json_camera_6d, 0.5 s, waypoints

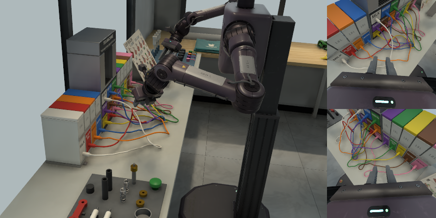R -7 -279 1962, -54 83 -9, -66 -36 66, 24. L -99 -24 1426, -39 40 83, 85 -19 49, 24. Base. Camera 1620, 5 -90 -44
{"right": {"position": [-0.007, -0.279, 1.962], "rotation": [-0.521, -0.416, -0.745, -0.657, -0.361, 0.662], "gripper": 0.024}, "left": {"position": [-0.099, -0.024, 1.426], "rotation": [-0.353, -0.896, 0.268, 0.851, -0.189, 0.490], "gripper": 0.024}, "base": [0.000, 0.000, 0.000]}

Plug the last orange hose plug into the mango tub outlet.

{"done": true}
